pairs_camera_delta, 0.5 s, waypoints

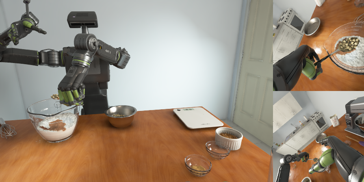R -458 -247 743, 79 50 -36, -57 36 -74, 96, tips 15 -12 123, 21 106 124, 4 106 125, -13 107 122, -28 104 102. L -218 49 617, 14 90 41, 52 -42 75, 0, tips 17 -34 107, 19 -54 108, 6 -43 71, -10 -39 107, -21 -40 57. Camera 383, -2 -96 -28

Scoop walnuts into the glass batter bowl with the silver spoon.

R: position x=+2 y=+0 z=+0 rotation rx=+0.0 ry=+0.0 rz=+0.1 | L: position x=-12 y=-14 z=+1 rotation rx=-11.7 ry=+5.4 rz=-16.8 thumb thumb_x=+0 thumb_y=-4 thumb_z=-2 index index_x=+1 index_y=+4 index_z=-2 middle middle_x=+0 middle_y=+0 middle_z=+0 ring ring_x=-1 ring_y=-2 ring_z=+3
